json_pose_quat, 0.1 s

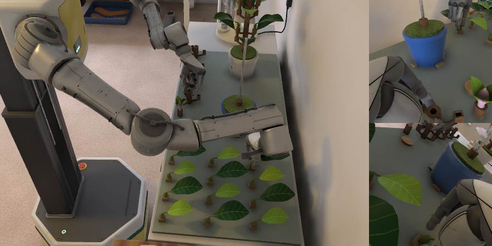R 704 -276 48, 2 2 -100, -19 98 2, 13, tips 15 30 134, 16 71 135, 7 47 80, -11 43 71. L 495 69 66, -19 -42 -89, -91 42 0, 7, tips 16 -34 134, 17 -65 135, 7 -48 72, -11 -45 63. Base. Camera 509 -1104 998, -2 73 -68, 100 2 -1
{"right": {"position": [0.704, -0.276, 0.048], "rotation": [0.011, -0.097, 0.995, 0.010], "gripper": 0.013, "thumb": [0.015, 0.030, 0.134], "index": [0.016, 0.071, 0.135], "middle": [0.007, 0.047, 0.080], "ring": [-0.011, 0.043, 0.071]}, "left": {"position": [0.495, 0.069, 0.066], "rotation": [0.199, 0.525, -0.818, 0.127], "gripper": 0.007, "thumb": [0.016, -0.034, 0.134], "index": [0.017, -0.065, 0.135], "middle": [0.007, -0.048, 0.072], "ring": [-0.011, -0.045, 0.063]}, "base": [0.000, 0.000, 0.000]}

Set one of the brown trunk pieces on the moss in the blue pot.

{"right": {"index": [0.017, 0.071, 0.135], "ring": [-0.011, 0.044, 0.071]}, "left": {"position": [0.496, 0.069, 0.085], "gripper": 0.000, "thumb": [0.017, -0.045, 0.131], "index": [0.019, -0.054, 0.133], "middle": [0.007, -0.047, 0.069], "ring": [-0.011, -0.045, 0.061]}}
